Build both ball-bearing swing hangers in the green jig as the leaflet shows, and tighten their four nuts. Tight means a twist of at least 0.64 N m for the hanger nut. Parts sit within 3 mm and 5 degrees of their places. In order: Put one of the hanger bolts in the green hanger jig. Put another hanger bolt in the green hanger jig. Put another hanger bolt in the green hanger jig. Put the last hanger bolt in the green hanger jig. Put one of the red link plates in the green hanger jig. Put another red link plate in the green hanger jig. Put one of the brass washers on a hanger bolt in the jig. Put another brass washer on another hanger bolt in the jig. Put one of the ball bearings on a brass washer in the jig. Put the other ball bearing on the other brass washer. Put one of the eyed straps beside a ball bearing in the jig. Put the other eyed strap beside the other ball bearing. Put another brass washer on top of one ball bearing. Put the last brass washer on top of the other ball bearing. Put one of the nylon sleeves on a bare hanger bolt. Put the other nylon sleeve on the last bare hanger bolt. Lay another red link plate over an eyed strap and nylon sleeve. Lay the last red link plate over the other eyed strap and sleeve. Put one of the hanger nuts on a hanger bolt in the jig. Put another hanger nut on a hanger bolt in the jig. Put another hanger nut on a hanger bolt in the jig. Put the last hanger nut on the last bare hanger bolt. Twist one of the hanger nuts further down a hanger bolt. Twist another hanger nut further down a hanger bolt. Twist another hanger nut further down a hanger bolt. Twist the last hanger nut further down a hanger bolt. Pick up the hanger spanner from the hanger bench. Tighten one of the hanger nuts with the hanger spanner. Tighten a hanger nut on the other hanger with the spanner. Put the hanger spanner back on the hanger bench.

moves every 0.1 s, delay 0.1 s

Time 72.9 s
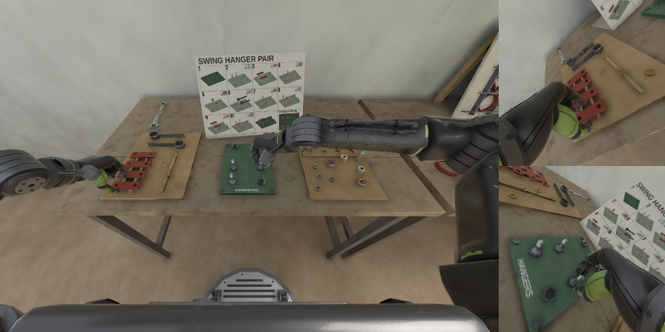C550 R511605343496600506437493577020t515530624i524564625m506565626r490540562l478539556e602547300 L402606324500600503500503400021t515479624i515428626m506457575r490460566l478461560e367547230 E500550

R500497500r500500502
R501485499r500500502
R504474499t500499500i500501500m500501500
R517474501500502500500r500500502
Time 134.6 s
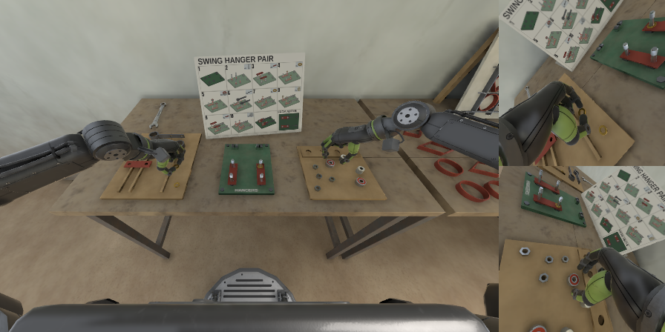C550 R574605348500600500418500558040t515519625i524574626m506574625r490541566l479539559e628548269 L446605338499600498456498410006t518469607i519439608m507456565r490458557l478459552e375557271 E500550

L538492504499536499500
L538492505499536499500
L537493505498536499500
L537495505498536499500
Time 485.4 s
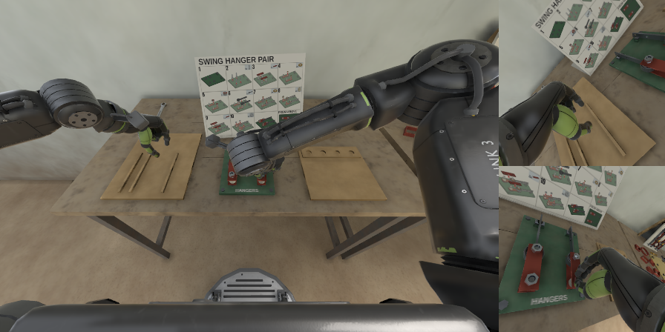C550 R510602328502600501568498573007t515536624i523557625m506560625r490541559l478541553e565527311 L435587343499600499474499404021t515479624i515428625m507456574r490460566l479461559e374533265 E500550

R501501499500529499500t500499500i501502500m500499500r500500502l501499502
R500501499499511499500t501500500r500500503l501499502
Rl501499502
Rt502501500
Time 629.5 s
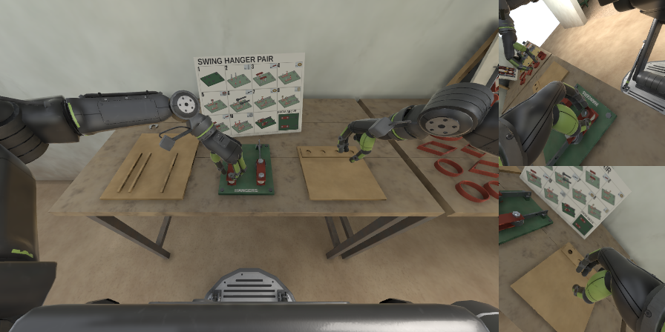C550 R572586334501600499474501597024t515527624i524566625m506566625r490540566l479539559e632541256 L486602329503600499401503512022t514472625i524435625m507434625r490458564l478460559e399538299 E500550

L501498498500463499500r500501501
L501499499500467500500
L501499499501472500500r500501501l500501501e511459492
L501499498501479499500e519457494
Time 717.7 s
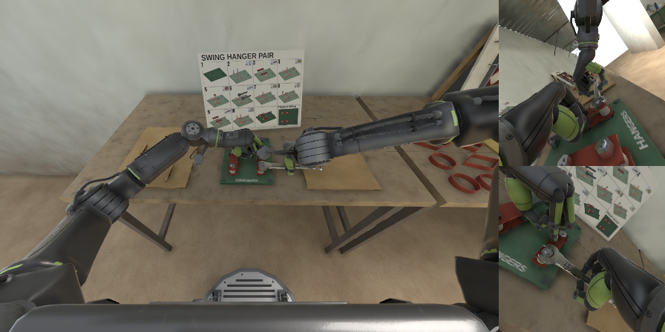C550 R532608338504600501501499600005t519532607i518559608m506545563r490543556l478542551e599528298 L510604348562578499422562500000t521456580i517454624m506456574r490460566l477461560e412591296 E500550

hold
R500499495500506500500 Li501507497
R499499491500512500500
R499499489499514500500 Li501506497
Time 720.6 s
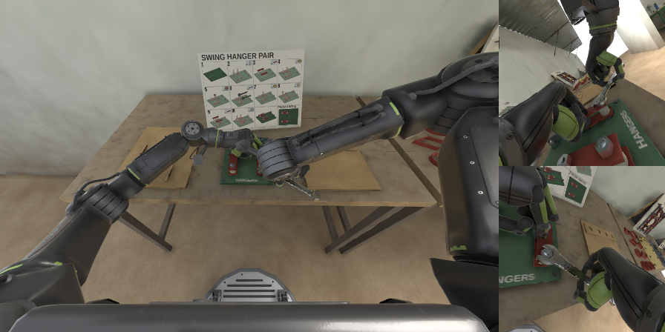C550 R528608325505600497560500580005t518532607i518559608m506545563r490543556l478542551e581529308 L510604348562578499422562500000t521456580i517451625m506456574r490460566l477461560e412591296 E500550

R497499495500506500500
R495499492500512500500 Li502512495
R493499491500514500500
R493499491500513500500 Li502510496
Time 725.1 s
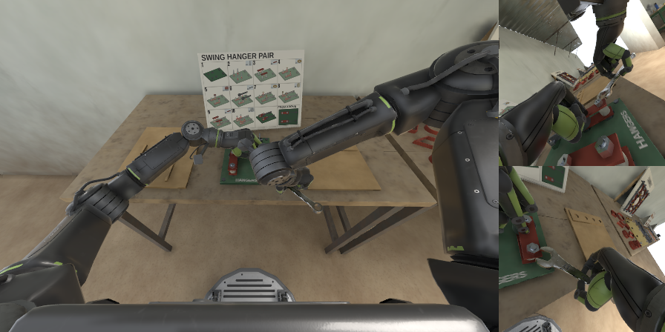C550 R530607319504600496576500565004t517533606i518559608m506545562r490543556l478542551e576526309 L510604348562578500422562500000t521456580i517453624m506456574r490460566l477461560e412591296 E500550

Li501509496
hold
hold
R504497500501498500500t503519489i504480488r500500499 Li501508497
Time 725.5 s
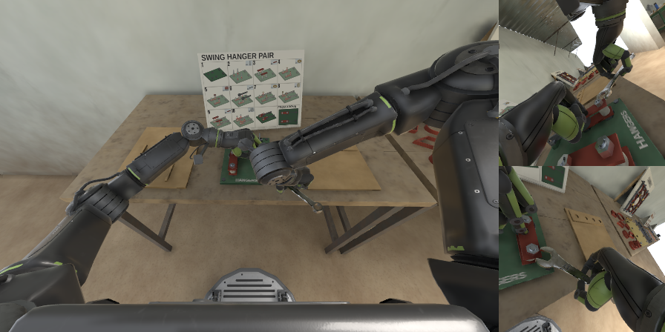C550 R530607319504600496576500565004t517533606i518559608m506545562r490543556l478542551e576526309 L510604348562578500422562500000t521456580i517454624m506456574r490460566l477461560e412591296 E500550

R507495501501496500500t503516491i504483490
R508496506501491500500t502514492i503484491
R509498512500485500500t502513493i503485491 Li501508497
R511499518500480500500t501512494i503486492e524496489
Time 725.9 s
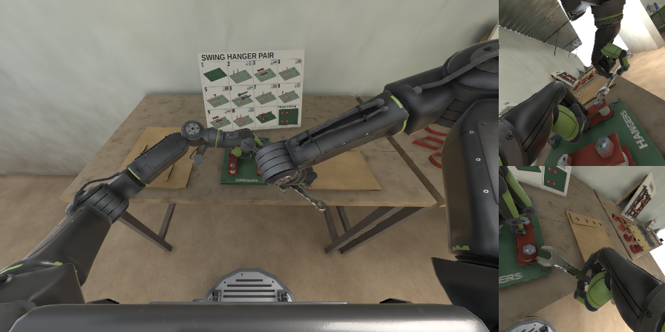C550 R533606321505600497569499573004t518533606i518559608m506545562r490543556l478542551e583525306 L510604348562578500422562500000t521456580i517453624m506456574r490460566l477461560e412591296 E500550

R512499522500476500500t501511494i502487492e529494485
R511499524501474500500i502487493
R509499525501473500500t501510495
R507499524500475500500i502488493
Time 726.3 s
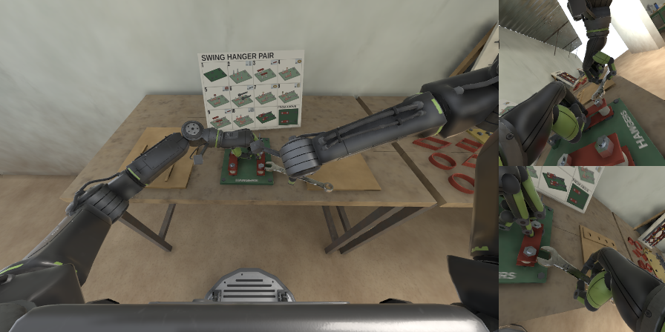C550 R538607332505600499533499594004t517533607i518559608m506545562r490543556l478542551e595524300 L510605348562578500422562500000t521456580i517453624m506456574r490460566l477461560e412591296 E500550

R505499520500480501500i502488493 Li501508497
R503499515501485501500
R502499511501490500500
R501499506501495500500
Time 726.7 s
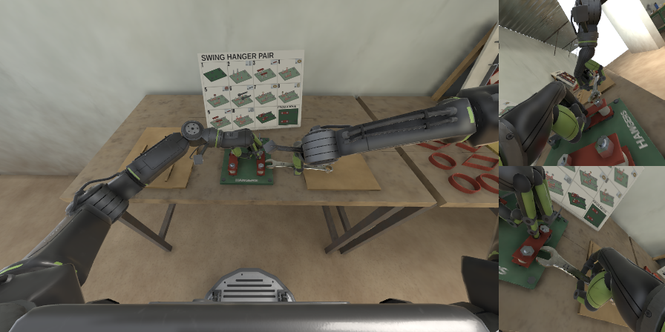C550 R539607339505600501511499599005t517532607i518559608m506545562r490543556l478542551e602526295 L510605348562578500422562500000t521456580i517453624m506456574r490460566l477461560e412591296 E500550

hold
hold
R500499499500500500500 Li501507497
hold
hold
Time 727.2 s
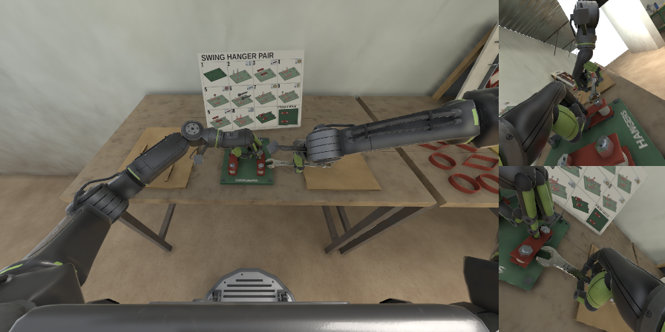C550 R540607340505600501508498600005t517532607i518559608m506545562r490543556l478542551e603526295 L510605348562578500422562500000t521456580i517453624m506456574r490460566l477461560e412591296 E500550

Li500506498
hold
R499499500500499501500
R497501501499497502500e501499499
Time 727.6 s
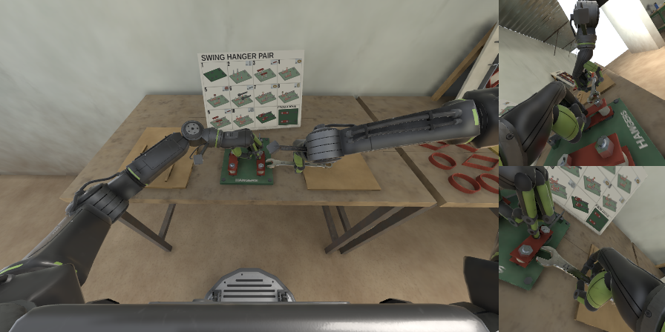C550 R539607340504600501507499600005t517532607i518559608m506545562r490543556l478542551e603527295 L510605348562578500422562500000t521456580i517452625m506456574r490460566l477461560e412591296 E500550

R495503502499496503500 Li501507497
R495503501500497502500
R496503500500498501500
R497503499500499501500 Li500505498
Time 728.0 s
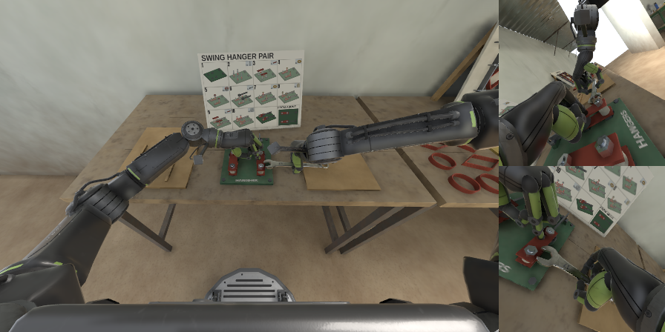C550 R537609340501600501503499600005t517532607i518559608m506545562r490543556l478542551e603527295 L510605348562578500422562500000t521456580i517453624m506456574r490460566l477461560e412591296 E500550

R498503500
hold
R500500500 Li500504498
Li500503498
R500499499
Li500502499
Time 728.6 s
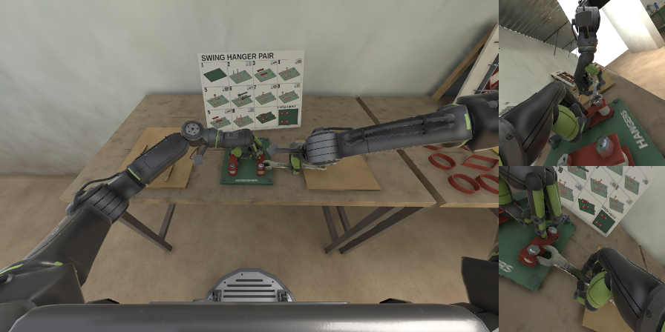C550 R537610340501600501503499600005t517532607i518559608m506545562r490543556l478542551e603528295 L510605348562578500422562500000t521456580i517452624m506456574r490460566l477461560e412591296 E500550

Li499502499
Li499501499
Li499501499
R500499499 Li499500500
Li499500500
hold
Li499502499
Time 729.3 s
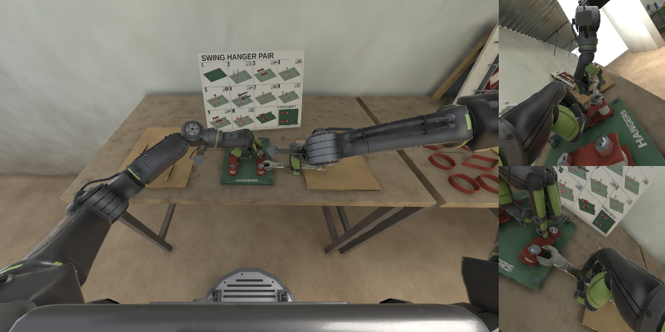C550 R537610340501600501503499600005t517532607i518559608m506545562r490543556l478542551e603528295 L509605348562578500422562500000t521456580i517450625m506456574r490460566l477461560e412591296 E500550

R500498500500500499500
R500497499500500497500
R499497498500500497500
R498498498500500498500
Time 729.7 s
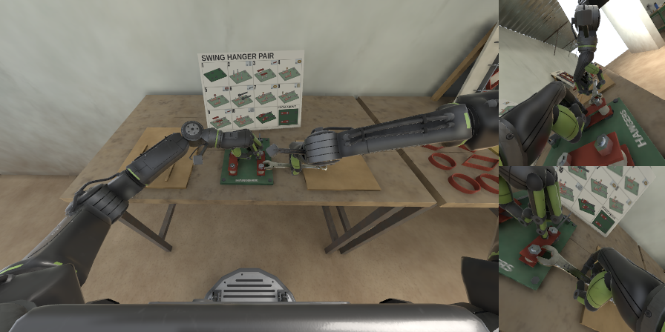C550 R537609340503600501503499600005t517532607i518559608m506545562r490543556l478542551e602527296 L509605348562578500422562500000t521456580i517450625m506456574r490460566l477461560e412591296 E500550

R498498500
R499498502
R499499505500497500500
R498499507500493500500
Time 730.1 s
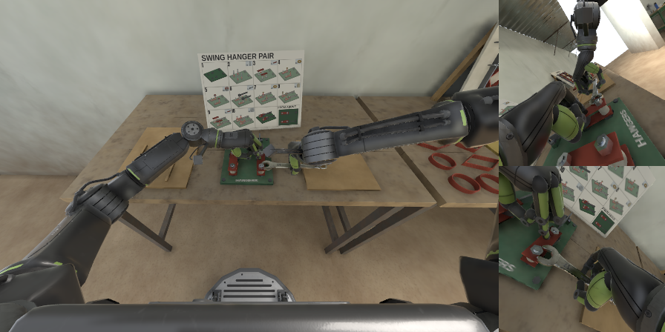C550 R536609340504600501503499600005t517532607i518559608m506545562r490543556l478542551e601527297 L509605348562578500422562500000t521456580i517450625m506456574r490460566l477461560e412591296 E500550

R498499507500491500500 Li499501499
R498499508500490500500 Li499501499
R498499508500490500500e507507497
R499499507500491500500e508509497
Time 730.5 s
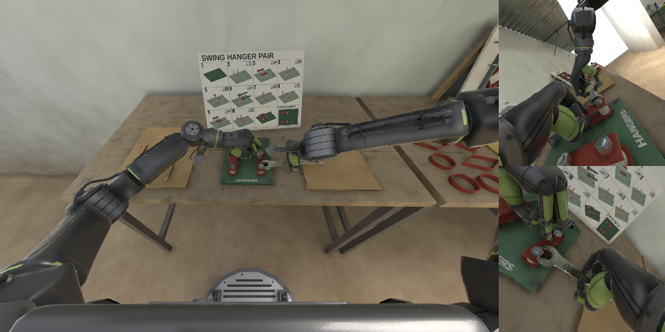C550 R535609344505600501489499599005t517532607i518559608m506545562r490543556l478542551e603529296 L509605348562578500422562500000t521456580i517451625m506456574r490460566l477461560e412591296 E500550

R498499504500493501500 Li499500499
R497499502501496501500
R497499502500496500500
R496499502500495500500
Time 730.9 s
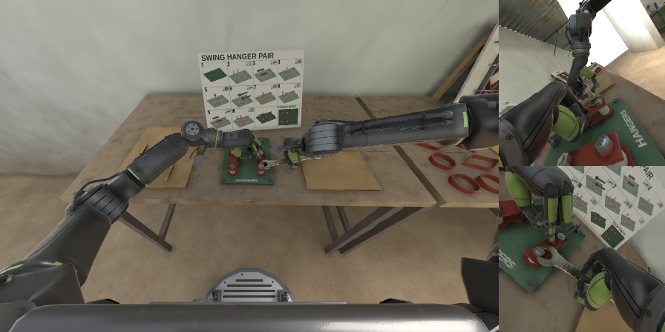C550 R534609345504600502479499598005t517532607i518559608m506545562r490543556l478542551e604530295 L509605348562578500422562500000t521456580i517450625m506456574r490460566l477461560e412591296 E500550

R498499500500498500500 Li499500499
R499499496500503500500 Li499499499
R499499495
R498499497
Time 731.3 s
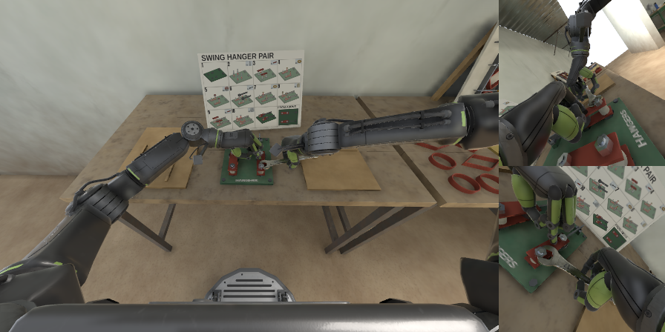C550 R533609345504600502479499598005t517532607i518559608m506545562r490543556l478542551e604530296 L509605348562578500422562500000t521456580i517450625m506456574r490460566l477461560e412591296 E500550

hold
R500499500500499500500 Li499499500
hold
hold
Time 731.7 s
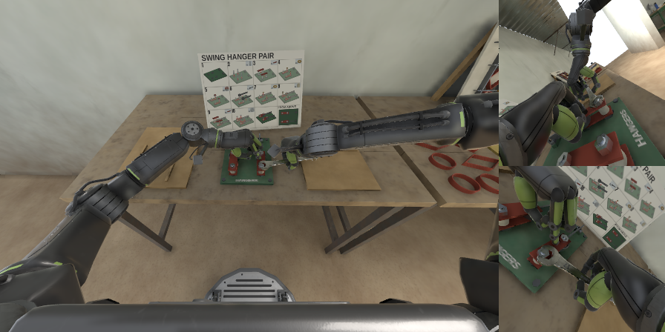C550 R533609345504600502478499598005t517532607i518559608m506545562r490543556l478542551e604530296 L509605348562578500422562500000t521456580i517450625m506456574r490460566l477461560e412591296 E500550

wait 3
R501499500 Li499499500
hold
hold
R497500498
R494500496500501500500
R496499493500507500500 Li499498500
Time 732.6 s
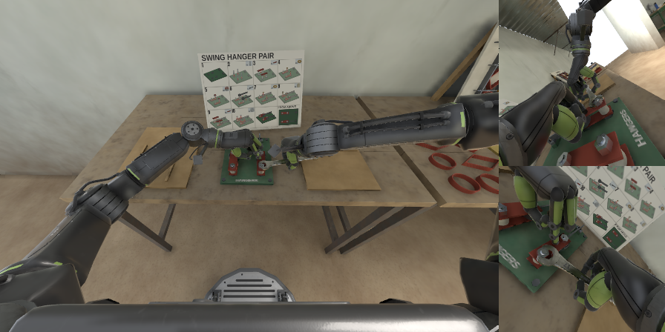C550 R532609344504600502478499598005t517532607i518559608m506545562r490543556l478542551e603530296 L509605348562578500422562500000t521456580i517450625m506456574r490460566l477461560e412591296 E500550

R500499490500512500500
R502499488500514500500
R502499488500514500500
R501499492500509500500
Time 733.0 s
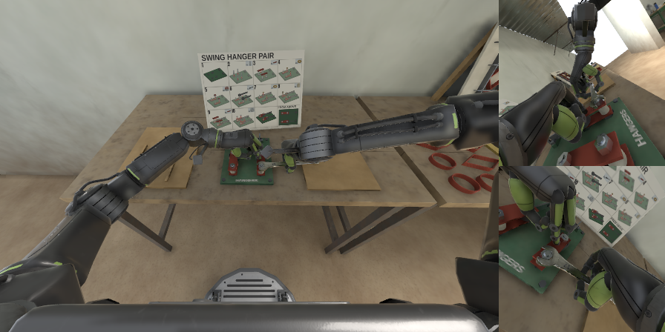C550 R532609340504600501496499600005t517532607i518559608m506545562r490543556l478542551e601531298 L509605348562578499422562500000t521456580i517449625m506456574r490460566l477461560e412591296 E500550

hold
R501500497
hold
hold
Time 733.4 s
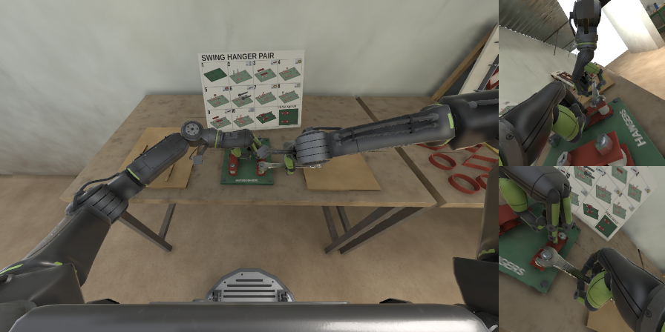C550 R532609339504600501501499600005t517532607i518559608m506545562r490543556l478542551e600531299 L509605348562578499422562500000t521456580i517449625m506456574r490460566l477461560e412591296 E500550

R500500493500506500500t503512494i503486492m500500501e494497503
R500500489500512500500t504519489i505480486r500500501e489496506
R500499491499509500500t504523486i506477483
Rt504524486i506476483
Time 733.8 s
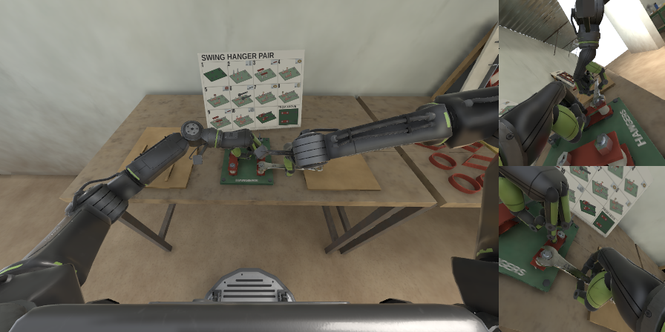C550 R532609337505600501511499599004t518533606i518559608m506545563r490543556l478542551e597529300 L509605348562578499422562500000t521456580i517449625m506456574r490460566l477461560e412591296 E500550

Rt503523486r500500499
R500499498500500500500m500500499
Li499499500
hold
R500500495500504500500
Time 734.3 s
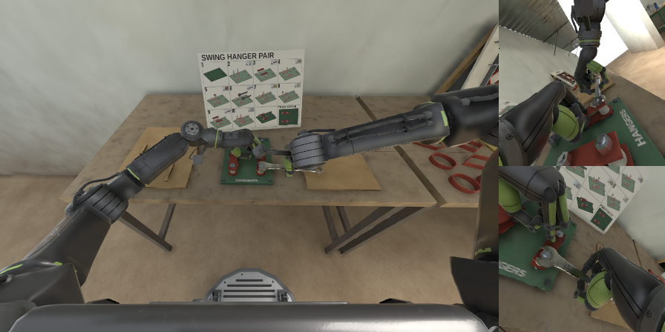C550 R532609337504600500514499599004t518533606i518559608m506545562r490543556l478542551e597529300 L509605348562578499422562500000t521456580i517449625m506456574r490460566l477461560e412591296 E500550

R500500493500507500500
R499499491500508500500
R499499491500508500500
R500500493499505500500
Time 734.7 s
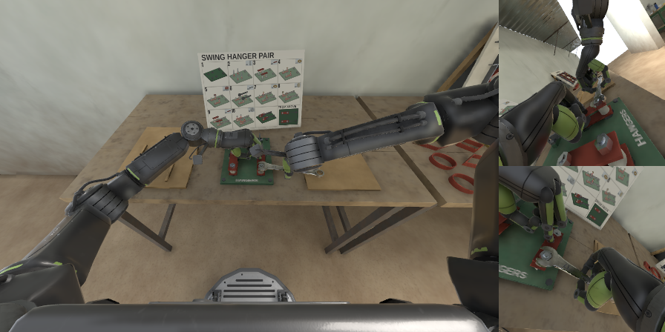C550 R532608334504600500525499597003t517533606i518559608m506545562r490543556l478542551e594530302 L509605348562578499422562500000t521456580i517449625m506456574r490460566l477461560e412591296 E500550

R500500496499502500500
hold
hold
R499500493500506500500
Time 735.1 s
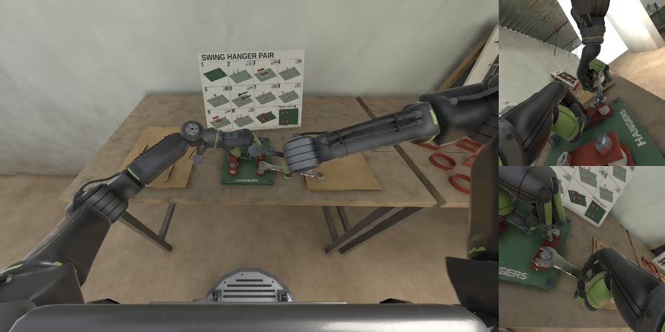C550 R532608334504600500526499597003t517533606i518559608m506545562r490543556l478542551e594530302 L509605348562578499422562500000t521456580i517449625m506456574r490460566l477461560e412591296 E500550

R498500490500510500500
R499500492499507500500
R499499495
hold
